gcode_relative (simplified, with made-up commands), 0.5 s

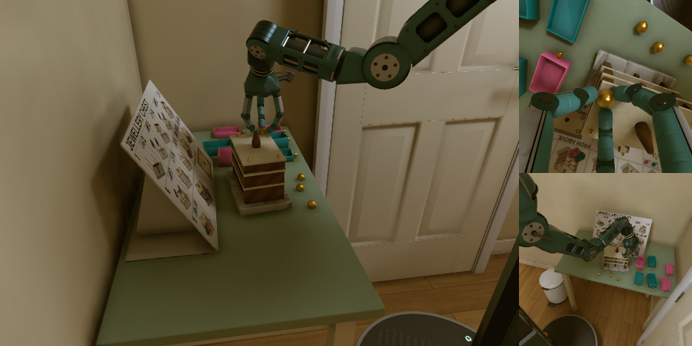R 593 -55 956, -1 0 -100, -45 89 1, 23, tips 0 -20 152, 17 10 152, -18 10 152. Base. Camera 254 797 1331, 33 -81 -49, -93 -37 -1

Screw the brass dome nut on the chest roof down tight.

G91 G1 X-1.1 Y1.5 Z-2.3 A0.1 B-0.2 C35.7 S15.7
M100 (thumb) 0.0 2.7 -0.1
M100 (index) -3.0 -1.8 0.1
M100 (middle) 3.8 -1.7 0.1
